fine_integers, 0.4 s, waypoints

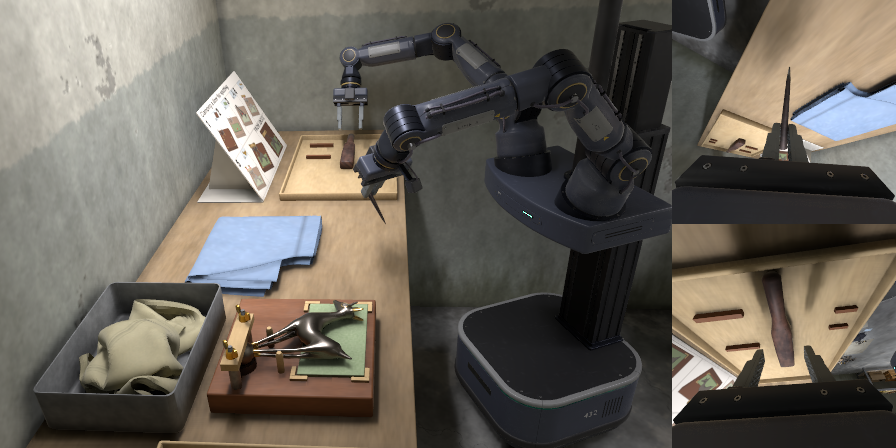R 461 -527 87, 23 51 -83, -91 42 1, 56. L 637 94 164, 11 -56 -82, 98 20 0, 10. Base. Camera 1055 1182 731, -26 -83 -49, -95 32 -5
46064,-52718,8674,-14021,21970,4398,5607,63695,9427,16420,16634,20260,-5192,969,0,0,0

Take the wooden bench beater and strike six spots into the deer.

46072,-52843,8163,-14029,21954,4295,5607,63678,9434,16445,16624,20247,-5205,0,-2,6,5
